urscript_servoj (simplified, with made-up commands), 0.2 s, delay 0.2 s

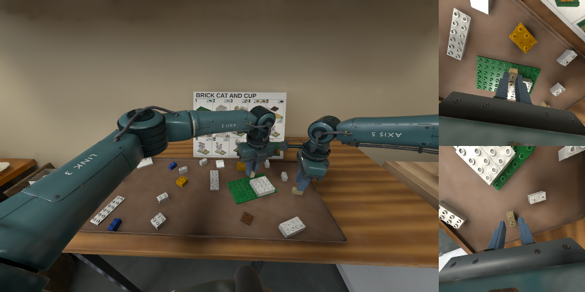R joints 113 37 -126 94 -72 69 142, 493 -206 52, 0 -1 -100, 100 -7 0, 27. L joints 94 0 -97 63 -84 86 88, 519 -42 59, 0 1 -100, 44 -90 -1, 14. Torso joints 412. Base. Camera 116 14 442, 81 13 -57, 16 -99 0
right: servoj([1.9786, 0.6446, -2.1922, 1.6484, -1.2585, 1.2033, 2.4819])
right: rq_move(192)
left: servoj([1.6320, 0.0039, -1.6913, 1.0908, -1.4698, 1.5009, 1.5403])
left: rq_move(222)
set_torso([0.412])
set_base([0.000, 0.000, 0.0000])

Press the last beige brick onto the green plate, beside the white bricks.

right: servoj([1.9429, 0.6438, -2.2055, 1.6512, -1.2878, 1.1657, 2.4916])
left: servoj([1.6084, 0.0104, -1.7023, 1.0972, -1.4836, 1.4716, 1.5584])
left: rq_move(255)
